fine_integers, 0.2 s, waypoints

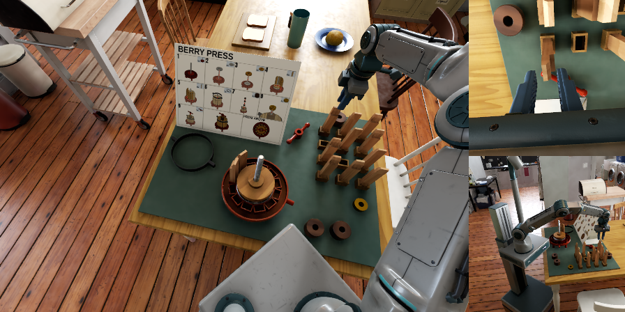R 570 398 187, -1 1 -100, -76 -65 0, 24. Base. Head 52 61. Camera -36 202 763, 30 38 -87, 79 -61 0
56993,39816,18725,-28516,13120,236,2358,0,0,0,9113,10621

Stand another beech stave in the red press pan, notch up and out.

56799,39989,17808,-28671,12814,170,2358,14,0,1,9109,10620
